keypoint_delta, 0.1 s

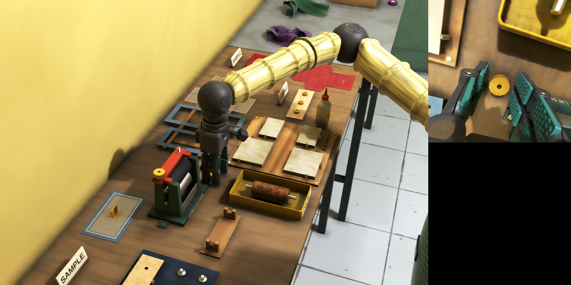R 2 908 1151, 0 100 0, -37 0 -93, 42. Camera 931, 0 58 82, 100 0 0

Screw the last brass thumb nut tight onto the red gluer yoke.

R500502500
